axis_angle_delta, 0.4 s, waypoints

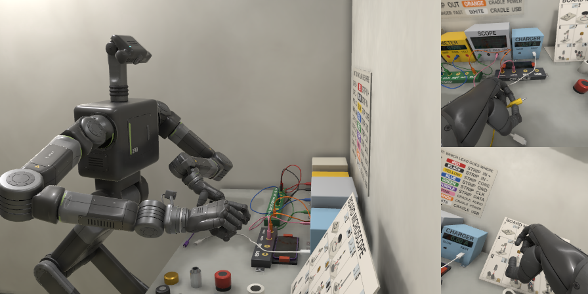R 557 -337 937, 64 41 -65, 71 0 70, 15, tips 17 26 106, 17 68 108, 7 44 74, -10 40 66, -21 39 59. L 369 -62 833, 17 -51 -84, -92 -39 5, 0, tips 19 -36 105, 19 -57 107, 7 -45 62, -10 -43 56, -22 -42 51. Base. Camera 841 -1207 1339, -35 91 -21, 94 34 -5

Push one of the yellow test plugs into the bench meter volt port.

right position: 0.0 -0.1 0.0; gripper: 1.6; index: 0.0 0.0 0.0; middle: 0.0 0.0 0.0; little: 0.0 0.0 0.0
left position: 5.4 8.6 1.5; rotation: -0.30 -0.08 0.95 16.1; gripper: 0.1; thumb: 0.1 -0.5 -0.2; index: 0.1 0.5 -0.3; middle: 0.0 0.0 0.0; ring: 0.0 0.0 0.0; little: 0.1 0.1 0.1
base: 0.0 0.0 -0.1
